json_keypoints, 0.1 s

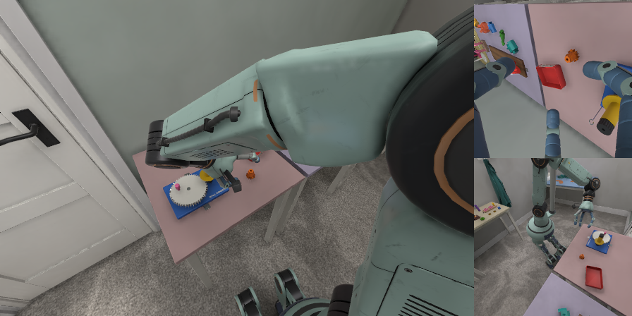R 380 37 213, 24 -64 -73, 42 75 -52, 81, tips 0 -55 147, 40 23 147, -40 23 147. Base. Head -23 47. Camera 57 179 616, 63 -26 -73, -39 -92 0
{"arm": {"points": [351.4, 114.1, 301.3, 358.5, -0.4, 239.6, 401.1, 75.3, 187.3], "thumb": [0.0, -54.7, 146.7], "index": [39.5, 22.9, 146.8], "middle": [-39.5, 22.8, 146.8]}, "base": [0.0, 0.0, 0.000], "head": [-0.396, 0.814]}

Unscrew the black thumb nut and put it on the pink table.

{"arm": {"points": [372.9, 113.6, 315.6, 368.5, 20.0, 230.0, 431.1, 70.2, 211.5], "thumb": [0.0, -45.7, 146.7], "index": [28.5, 16.9, 146.8], "middle": [-28.6, 16.8, 146.8]}, "base": [-0.1, 0.0, 0.000]}
